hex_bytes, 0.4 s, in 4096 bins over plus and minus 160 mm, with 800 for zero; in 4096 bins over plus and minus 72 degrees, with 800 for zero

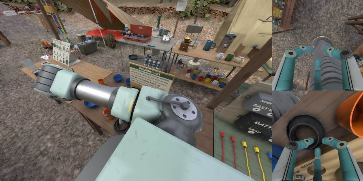R -99 634 331, 0 100 0, 8 0 100, 27, tips 0 -22 147, 19 11 146, -19 11 146. L -450 290 -195, 0 100 0, -48 0 88, 40, tips 0 28 147, 24 -14 147, -24 -14 147. Base. Head -59 45. Camera 673, 0 71 71, 100 0 0

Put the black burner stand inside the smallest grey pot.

7F67FE838800800800CE3800800800800800800800800800800800800800800800B73800800800800800800800800800800800800800800
